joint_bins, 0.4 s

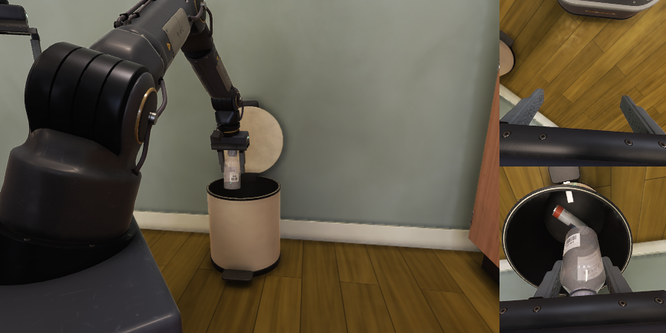R joints 26 51 -27 65 8 42 -3, 511 -590 330, 15 -13 -98, 67 74 0, 53. L joints -44 39 -4 69 -13 85 43, 441 -64 622, 0 0 -100, 0 100 0, 110. Torso joints 22. Camera -346 -179 588, 85 -47 -26, -49 -87 -2

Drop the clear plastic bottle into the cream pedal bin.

151 177 135 73 133 135 130 117 128 128 128 128 128 128 128 255 128
